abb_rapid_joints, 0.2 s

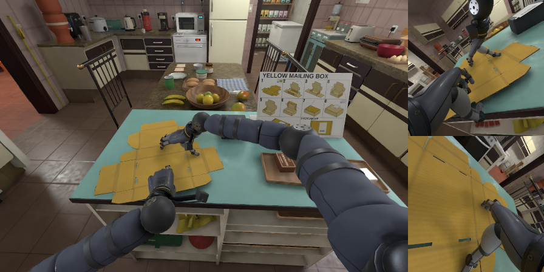R joints 76 29 -89 69 86 -42 -20, 668 -94 -4, 12 -5 -99, 56 83 2, 96, tips 13 -37 105, 21 129 108, 4 130 108, -13 131 104, -30 124 84. L joints 42 17 -71 119 -6 -93 71, 481 -27 30, 33 -8 -94, -94 7 -34, 35, tips 15 -13 111, 15 -82 113, 6 -44 74, -10 -40 66, -22 -39 60. Torso joints 654. Base. Head -19 40. Camera 126 -27 536, 73 -25 -64, -32 -95 0
T_ROB_R: MoveAbsJ [75.8,28.7,-88.8,69.1,85.9,-41.8,-20.0], vmax, fine, tool0;
T_ROB_R: g_MoveTo 96.0;
T_ROB_R: Set_thumb [13.5,-37.4,104.9];
T_ROB_R: Set_index [21.1,129.4,107.7];
T_ROB_R: Set_middle [4.0,130.3,107.9];
T_ROB_R: Set_ring [-12.7,130.8,104.2];
T_ROB_R: Set_little [-30.5,124.3,84.4];
T_ROB_L: MoveAbsJ [41.9,17.1,-71.4,119.2,-6.4,-92.6,70.9], vmax, fine, tool0;
T_ROB_L: g_MoveTo 34.7;
T_ROB_L: Set_thumb [15.0,-12.9,111.4];
T_ROB_L: Set_index [14.8,-81.6,112.7];
T_ROB_L: Set_middle [6.2,-43.7,74.1];
T_ROB_L: Set_ring [-9.7,-40.1,65.9];
T_ROB_L: Set_little [-21.6,-39.2,59.6];
Set_torso [654.4];
Set_base [0.0,0.0,0.0];
Set_head [-18.7,39.9];

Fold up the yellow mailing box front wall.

T_ROB_R: MoveAbsJ [74.5,27.8,-89.7,67.5,86.2,-42.2,-20.5], vmax, fine, tool0;
T_ROB_R: Set_thumb [25.2,-31.3,108.9];
T_ROB_R: Set_index [22.8,126.7,109.1];
T_ROB_R: Set_middle [7.2,112.5,116.0];
T_ROB_R: Set_ring [-12.6,130.8,104.1];
T_ROB_R: Set_little [-30.5,124.7,83.7];
T_ROB_L: MoveAbsJ [41.4,21.5,-70.6,120.1,-4.8,-91.7,69.9], vmax, fine, tool0;
T_ROB_L: g_MoveTo 35.3;
T_ROB_L: Set_thumb [15.1,-12.5,111.7];
T_ROB_L: Set_index [14.9,-81.3,112.6];
T_ROB_L: Set_middle [6.2,-43.7,74.2];
T_ROB_L: Set_ring [-9.7,-40.1,66.0];
T_ROB_L: Set_little [-21.1,-38.6,58.9];
Set_torso [652.9];
Set_base [0.1,0.0,0.0];
